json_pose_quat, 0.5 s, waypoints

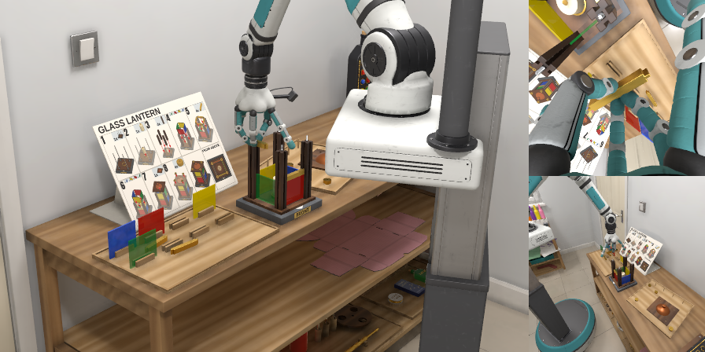R 439 -354 243, 1 1 -100, 49 87 1, 7, tips 0 -12 145, 100 -32 140, 6 9 145, -6 10 145, -89 -29 145. Base. Camera -44 1577 988, 21 -90 -39, -97 -24 1
{"arm": {"position": [0.439, -0.354, 0.243], "rotation": [0.002, 0.253, 0.968, 0.004], "gripper": 0.007, "thumb": [0.000, -0.012, 0.145], "index": [0.100, -0.032, 0.140], "middle": [0.006, 0.009, 0.145], "ring": [-0.006, 0.010, 0.145], "little": [-0.089, -0.029, 0.145]}, "base": [0.000, 0.000, 0.000]}

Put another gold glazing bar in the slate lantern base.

{"arm": {"position": [0.389, -0.472, 0.255], "rotation": [-0.001, 0.252, 0.968, 0.001], "gripper": 0.014, "thumb": [0.000, 0.016, 0.122], "index": [0.100, -0.032, 0.141], "middle": [-0.005, -0.016, 0.125], "ring": [0.006, -0.012, 0.127]}}
